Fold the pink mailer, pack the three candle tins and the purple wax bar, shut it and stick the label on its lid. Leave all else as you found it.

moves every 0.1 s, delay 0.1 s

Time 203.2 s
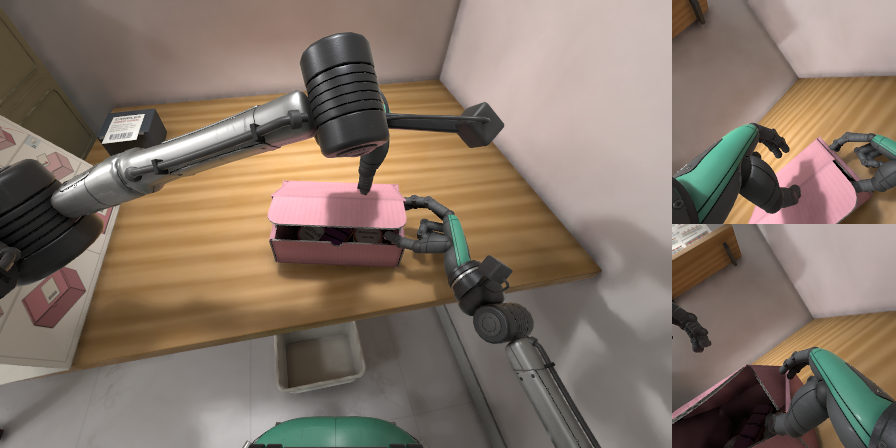C552 R530604332419523554551482584060t515509625i523584625m506584625r490540566l479539559e576602204 L513573328504598517481517403048t515485624i523421626m506422625r490460566l479461560e425558292 E500544

R500504509
R501508503
R501508500
L500500500
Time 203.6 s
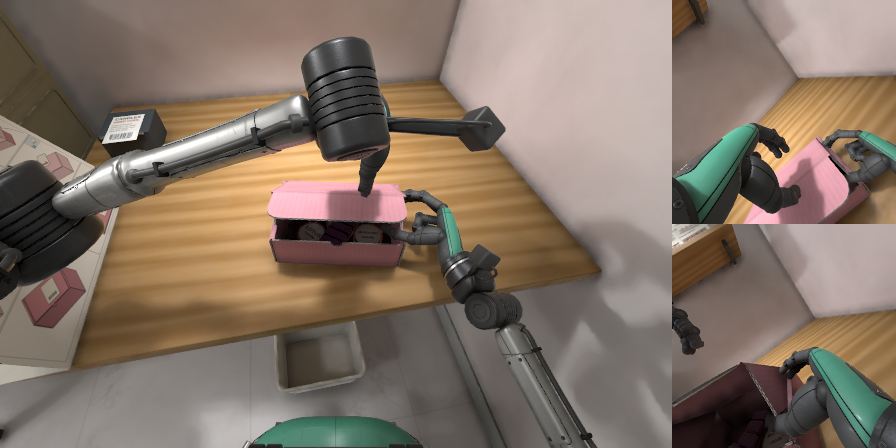C552 R529605337419523554551482584060t515509625i523584625m507584625r490540566l479539559e575603208 L513573328504598517481517403048t515485624i523421626m506422625r490460566l479461560e425558292 E500544

Rt499500499
Rt498500499
R500505500
Rt497499500m497500501
Rt497498500m496500501
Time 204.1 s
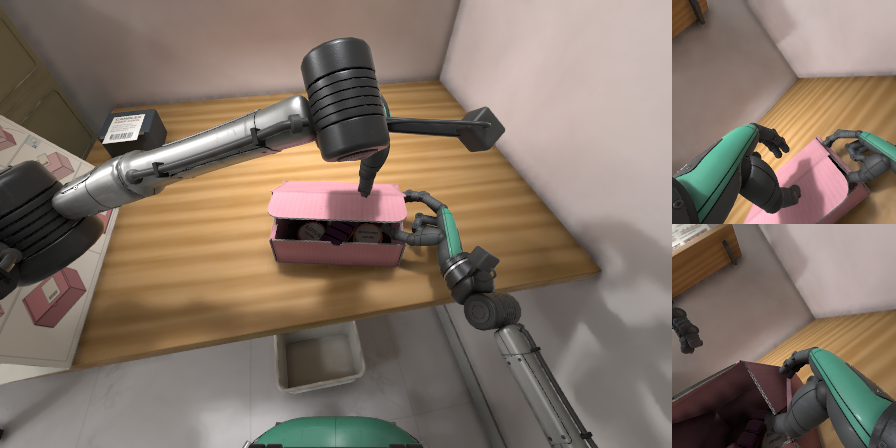C552 R530605337419523554551481584058t517511624i523584625m508584625r490540566l479539559e576603209 L513573328504598517481517403048t515485624i523421626m506422625r490460566l479461560e425558293 E500544

Rt496498500 L501500502
hold
Rm496500500
L500500501
hold
R501504502 L500501500
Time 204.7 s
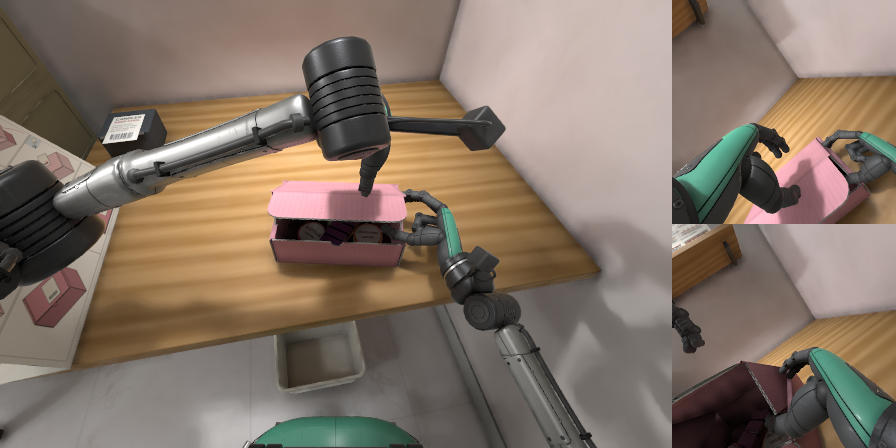C552 R529605337419523554551481584060t515509624i523584625m507584625r490540566l479539559e576603209 L513573328504598517481517403048t515485624i523421626m506422625r490460566l479461560e426558293 E500544

R501500504 L500503497
R501498507t497499500m496501501 L500504496
R501499509 L500504495
R501503507t501500500 L500504494
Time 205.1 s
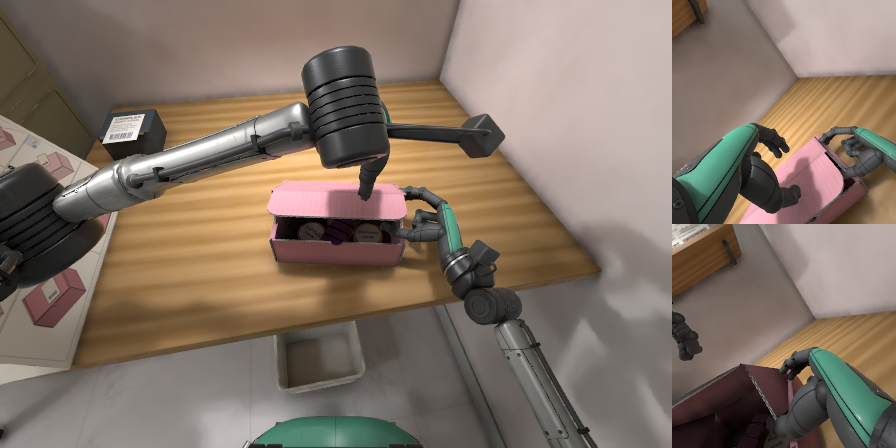C552 R530604338419523554551482584060t513508624i523584625m504583625r490540566l479539559e575604210 L513574327504598517481517403048t515485624i523421626m506422625r490460566l479461560e425558292 E500544

R500510503t502501500m499502500 L500504494
R500512501t503501500m499503500 L500507494502501500500
R500511500t502501500m499503500 L500515495505501499500
Rm498503501 L500520498507500499500
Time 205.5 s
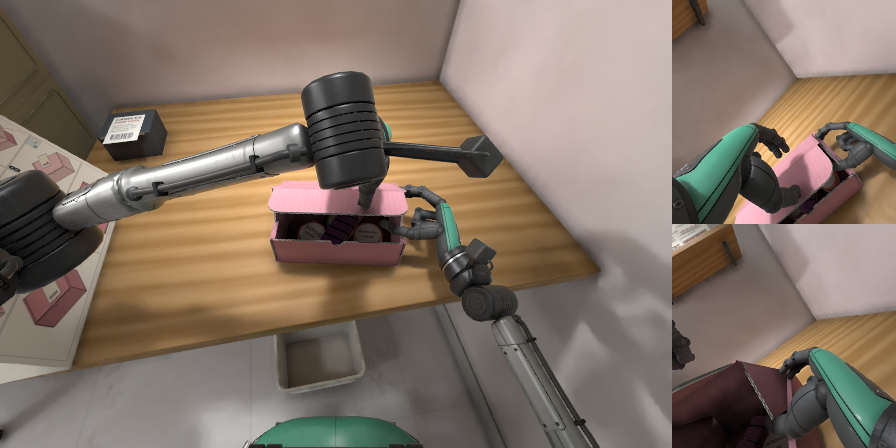C551 R530605340419522554551481584060t516509624i523584625m507584625r490540566l479539559e576604212 L513576324504598519480520404048t515485624i523421626m506422625r490460566l479461560e424560292 E500544

R500509501 L500521503508500498500e492507494
L500519506509500498500e491505495
Rt498501500m496502501 L500517510509500498500
L500515515508500499500t500498501
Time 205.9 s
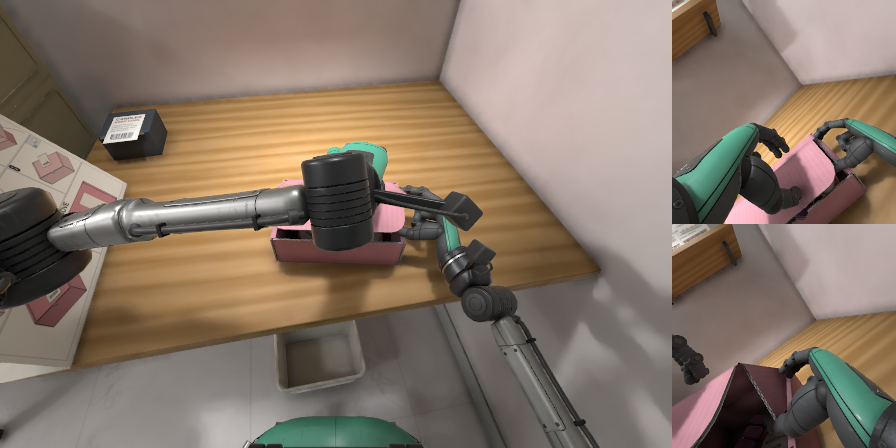C552 R530605340419522555551480584060t517509624i523584625m508585625r490540566l479539559e576604212 L513584325507595531481532407050t515487624i523421626m506422625r490460566l479461560e421563290 E500544

Rm495501501 L500513519507500499500t500496501
Rt497499500 L501510522505499499500t499494500
L501506524504499499500t499492500
Rt496499500 L500503521t499490500
